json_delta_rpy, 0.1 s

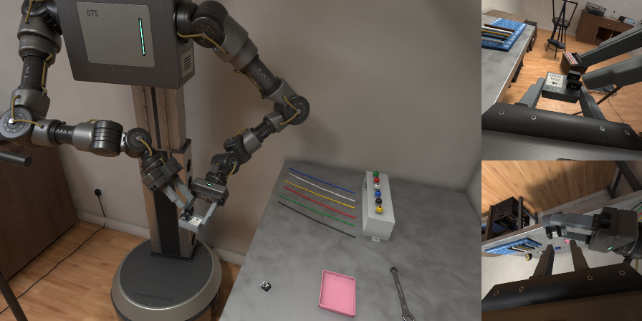R 346 249 178, 21 69 -69, -96 29 0, 31. L 352 276 120, 87 -27 -41, -29 -96 0, 65. Camera 1018 501 727, -85 -12 -51, -16 99 3

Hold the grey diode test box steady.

{"right": {"position": {"x": -2.6, "y": -7.8, "z": 17.5}, "grip": 0.41}, "left": {"grip": 0.50}}
